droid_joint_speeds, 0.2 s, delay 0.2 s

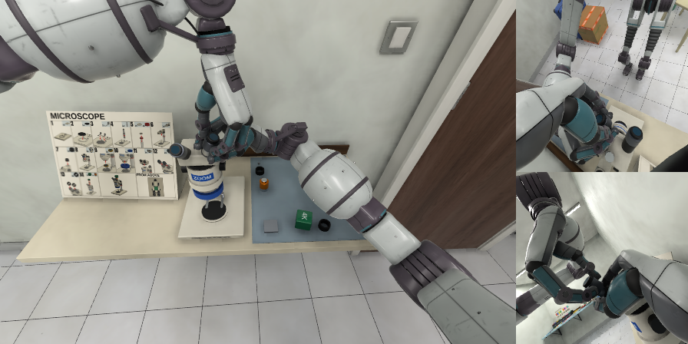R joints 72 23 -41 88 141 -66 -12, 637 90 1047, -77 63 -5, 54 70 47, 10, tips 23 37 153, 24 79 154, 9 55 79. L joints 125 34 -79 106 106 -99 -50, 630 73 1084, 24 42 -87, 52 70 48, 23, tips 22 -37 153, 34 -81 155, 9 -80 155. Torso joints 396. Base. Head -3 43. Camera 232 -4 1352, 73 -4 -68, -5 -100 0

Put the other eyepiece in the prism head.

[0.00, 0.00, 0.00, 0.00, 0.00, 0.00, 0.00, 0.79, 0.000, 0.000, 0.000, 0.000, 0.000, 0.000, 0.000, 0.002, 0.015, 0.00, 0.00, 0.00, 0.00, 0.00, 0.00, 0.00, 0.93, 0.000, -0.010, 0.000, -0.003, 0.010, -0.002, 0.001, 0.006, -0.005, 0.000, 0.000, 0.000, 0.00, 0.00, 0.00]
